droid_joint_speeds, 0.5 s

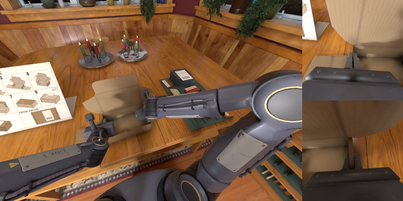R joints -14 10 17 127 -62 38 69, 417 -103 795, 55 3 -84, 7 -100 0, 10. L joints -40 9 -3 142 -113 46 127, 415 109 825, 87 1 -50, 1 -100 0, 2. Torso joints 283. Base. Head -17 46. Camera 45 -23 1298, 66 -20 -72, -29 -96 0

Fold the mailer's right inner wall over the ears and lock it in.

[0.00, 0.00, 0.00, 0.00, 0.00, 0.00, 0.00, 0.92, 0.00, 0.00, 0.00, 0.00, 0.00, 0.00, 0.00, 1.00, 0.000, 0.000, 0.000, 0.000, 0.00, 0.00]
